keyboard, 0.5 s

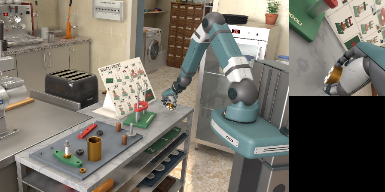R 183 621 1631, 22 93 28, -78 0 63, 27, tips 15 17 124, 16 74 125, 6 45 63. Base. Camera 670, 2 33 94, 100 -6 0

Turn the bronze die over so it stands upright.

> d1 r1 w2 k10 e18 j11 x15
